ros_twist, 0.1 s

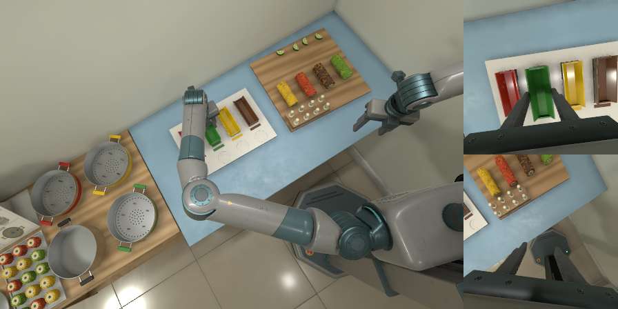R 365 21 250, 0 0 -100, -45 -89 0, 72. L 607 561 71, 0 0 -100, 24 -97 0, 57. Base. Camera 187 499 1086, 26 -1 -96, -27 -96 -7

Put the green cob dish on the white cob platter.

right_twist: {linear: {x: 0.000, y: 0.000, z: 0.000}, angular: {x: 0.00, y: 0.00, z: 0.00}}
right_gripper: {position: 0.072}
left_twist: {linear: {x: 0.000, y: 0.000, z: 0.000}, angular: {x: 0.00, y: 0.00, z: 0.00}}
left_gripper: {position: 0.046}
cmd_vel: {linear: {x: 0.000, y: 0.000}, angular: {z: 0.00}}
